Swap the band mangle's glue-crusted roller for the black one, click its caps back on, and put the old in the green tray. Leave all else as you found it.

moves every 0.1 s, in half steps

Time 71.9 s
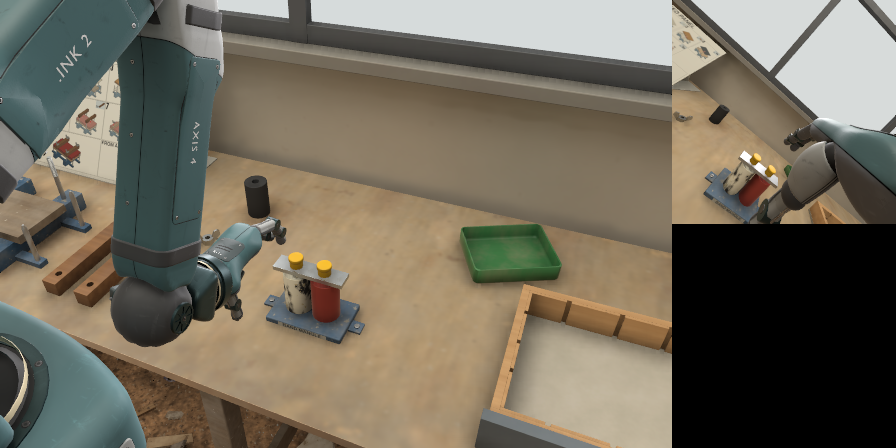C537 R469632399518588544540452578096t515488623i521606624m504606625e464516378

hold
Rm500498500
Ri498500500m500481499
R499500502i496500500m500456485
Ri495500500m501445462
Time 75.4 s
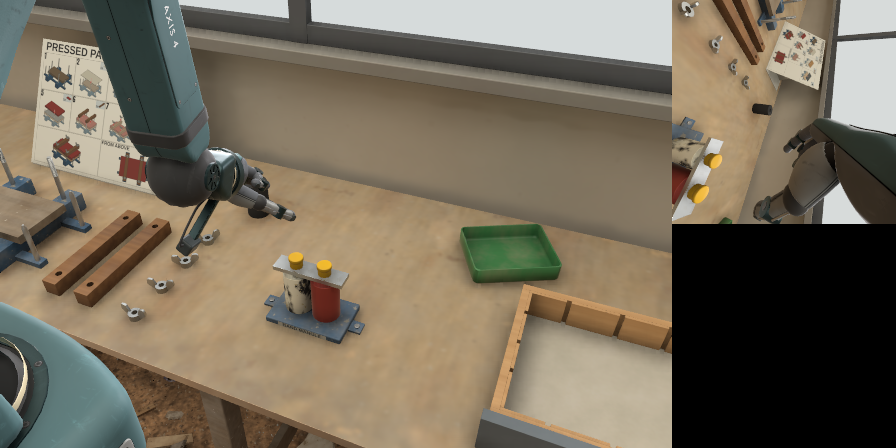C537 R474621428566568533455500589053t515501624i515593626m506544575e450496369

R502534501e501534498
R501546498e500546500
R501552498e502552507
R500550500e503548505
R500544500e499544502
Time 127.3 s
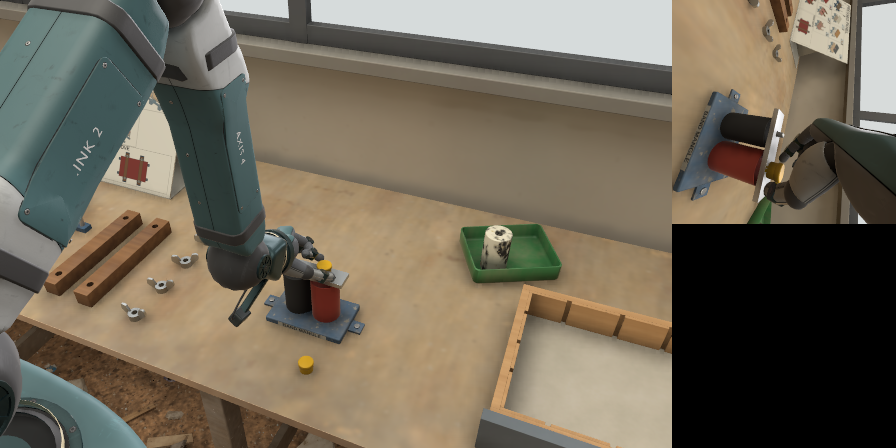C537 R491653425569568525467500594021t515522624i515572626m506543574e461527374

R500502500t500511501i500487500
R500504500
Rt500511500i500492499
Rt501503499i501496499
Rt501507497i501492497m500500498
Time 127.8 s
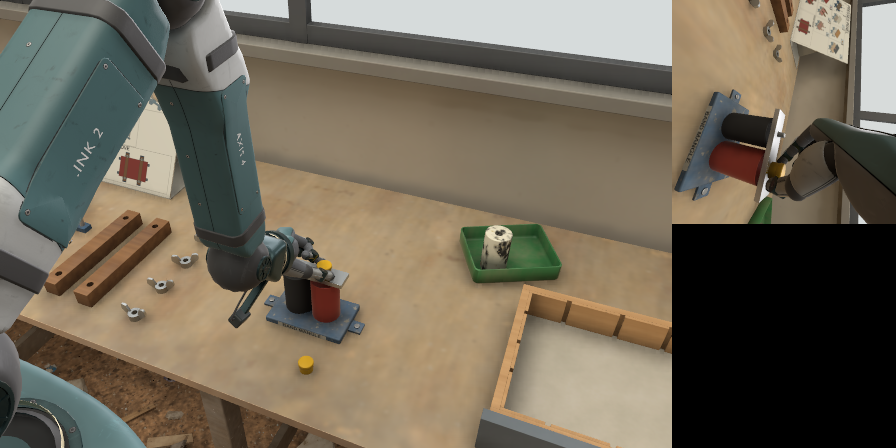C537 R491653425569568525467500594010t515528625i515563626m506543574e461527374

Rt501511496i502488496m501500497
R500498500t501513496i502487496
R498496499m500500497
Rm500500497
R498496499m500500497
Rm500500497
hold
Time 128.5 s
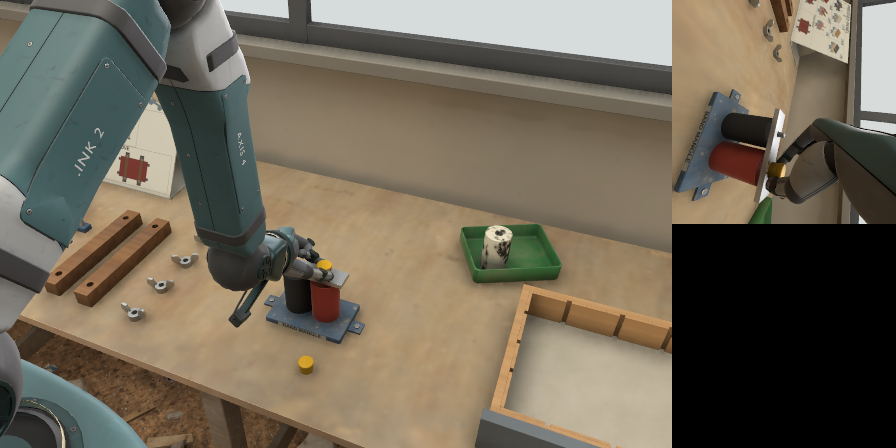C537 R491653426569568525467500594009t516529624i516561625m507544568e461527374

Rt500510498i501491498m500500498
Rt500503499i500497499m500500501
R499498497t500499500i500501500
Rt500497500i500503500
Rt500496500i500505500
R500500500t500492499i500510499m500500502
Rt500496500
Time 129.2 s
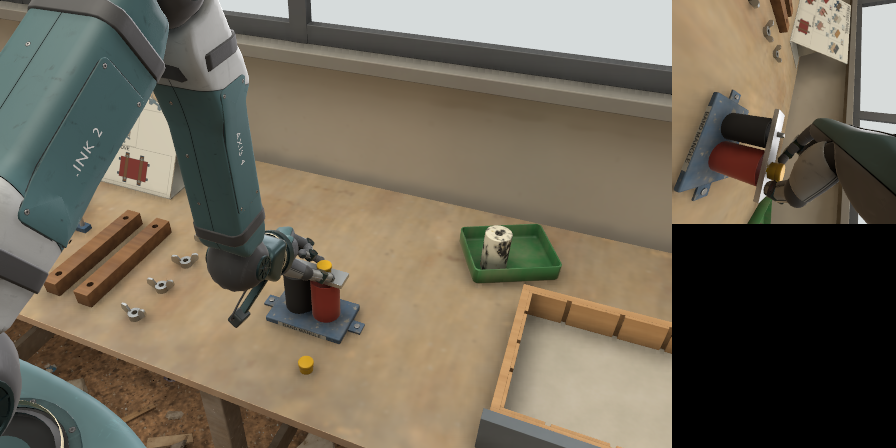C537 R491653425569568525467500594020t515522624i516569625m507544570e461527374

Rt500499500i500505500m500500502
R500492500t500498500i500503500m500500504
R499474497
R495464488
R486474471
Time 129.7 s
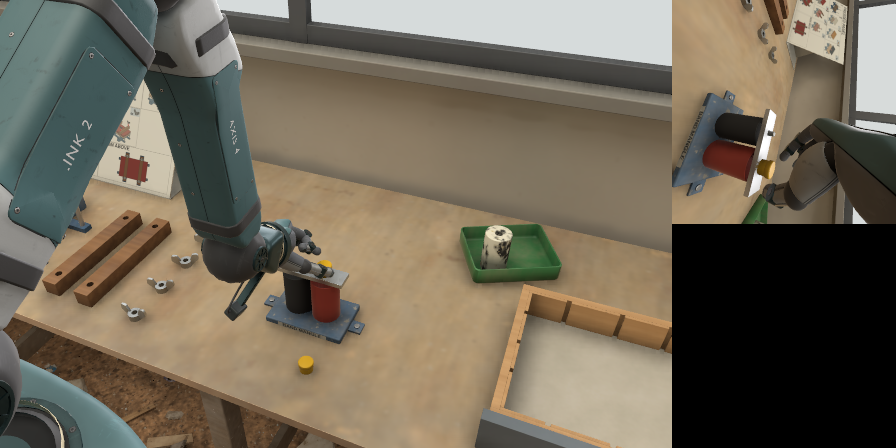C537 R490648424569568525467500594024t515520624i516574625m507543574e460523371

R475498452
R469526438
R468548429
R470562430
R473570437
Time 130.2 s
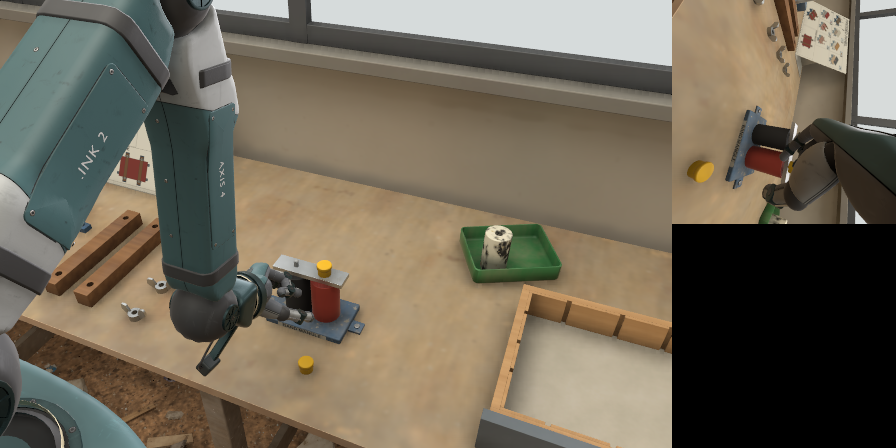C537 R482658407569568525466499594025t515519624i516574625m507544574e462530375

R480578443
R489574455500502500500
R498560472
R502542486500502500500
R504522495
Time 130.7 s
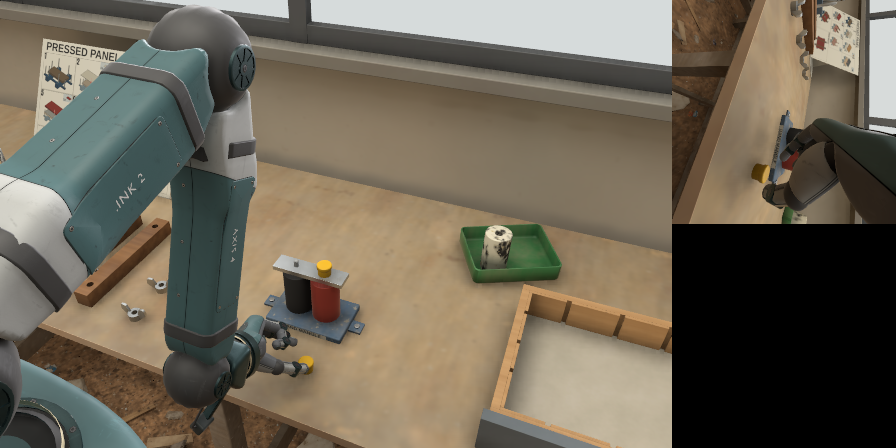C537 R480674398570568524468500595025t515519624i516574625m507544574e467550383

hold
hold
R506512502499502502500t500504500i500498500
R511526504t500505500i500496500
R511528504500502500500t500505500
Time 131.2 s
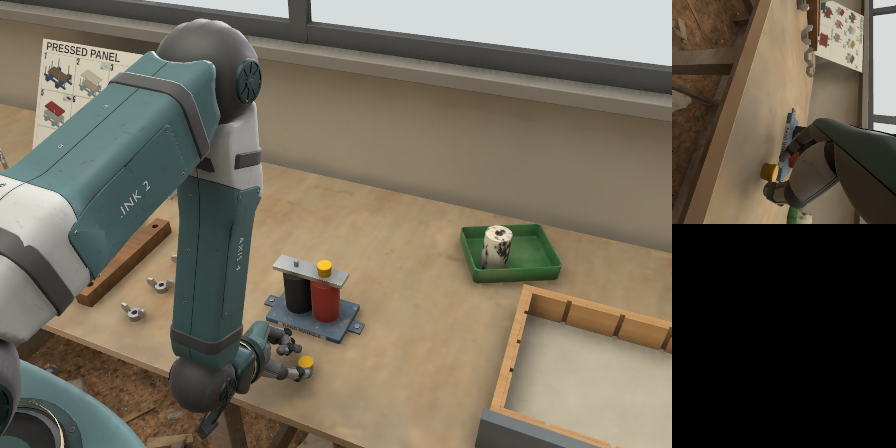C537 R482678399570568523469500595020t515523624i516571625m507544574e468554383

R510520503500502500500t500504500i500496500
R504512499t500504500i500496500
R502504501
Rt500504500i500496500
Rt500504500i500496500
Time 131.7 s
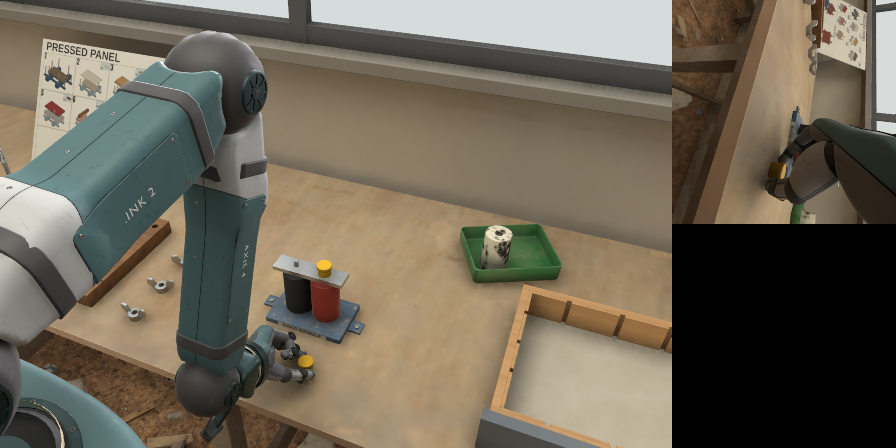C537 R483680399570568522470500595012t516528624i516566625m507544574e469556383

hold
Rt499499500
Rt500503499i500497499
Rt500505499i500496499m500500497
R500498500
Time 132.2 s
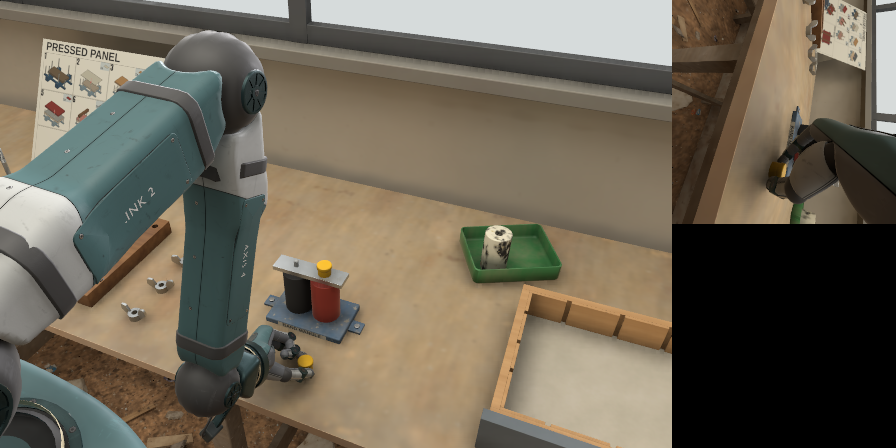C537 R483680399570568522470500595009t515530624i516564625m507544572e469556383

R500488500i500496499m500500497
R500474500t500505499m500500497
R500446508500498500500i500495499m500500497
R498424518i501495499m500500497
R498414535500494500500t500505499i501494499m500500497
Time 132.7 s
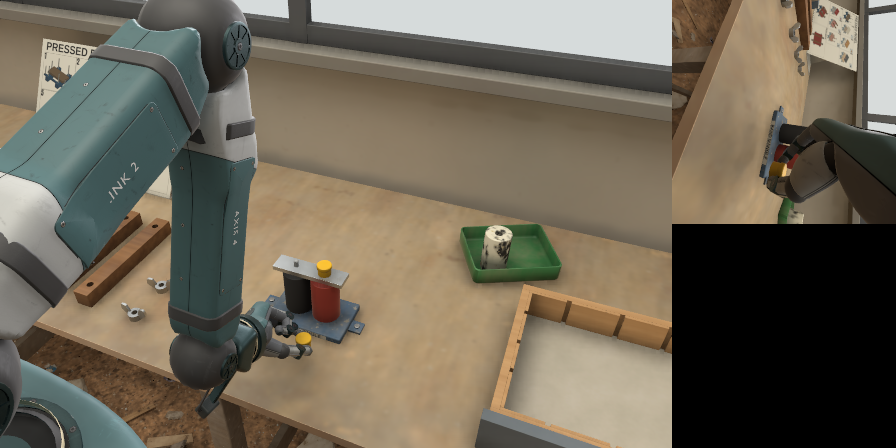C537 R482667402570568523469500595009t515530624i515564625m507544568e466544381

R496418553500492500500t501506499m500500497
R494428567500490500500
R493438577500490500500t501507498i501494498m500501498
R492448586500490500500i501493498
R492460587500490500500t500507498m500501498
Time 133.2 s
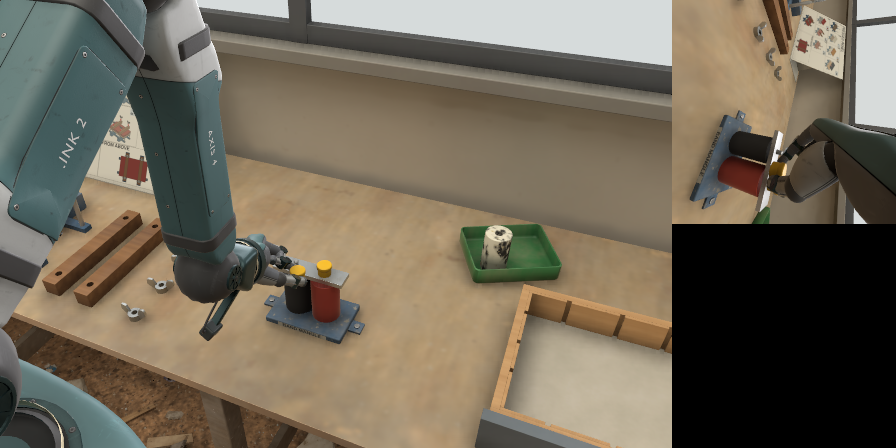C537 R481649422568568529461500592008t516531624i516564625m507545565e457524373

R492482573500492500500t500507498i501492498
R493500550
R494506525502498501500t501508498
hold
Rm500500499
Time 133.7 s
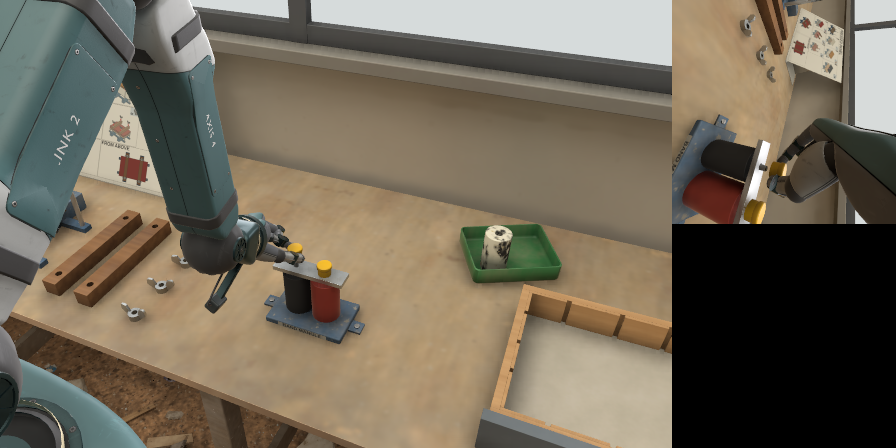C537 R479649431567568531458500591008t515531624i516563625m507545563e454524374

Ri501492498
Rt501509498i501491498
R501504498
R501508496
R501512498
R502514501i501490497
